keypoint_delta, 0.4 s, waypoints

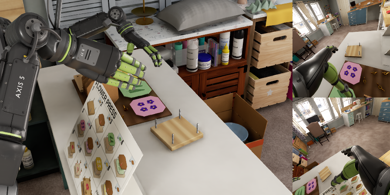R -79 391 757, 25 63 73, 91 11 -40, 96, tips 15 -12 123, 21 106 124, 4 106 125, -13 107 122, -28 104 102. L -54 693 1307, -3 92 -38, -89 15 43, 96, tips 15 33 110, 21 -126 110, 4 -127 112, -12 -127 107, -30 -122 87. Base. Camera 870, -2 54 84, 100 4 0

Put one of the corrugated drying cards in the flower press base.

R500500500 L437509568502477427519472477t500500500i500501500m500500500r500500500l500500500 B500500500
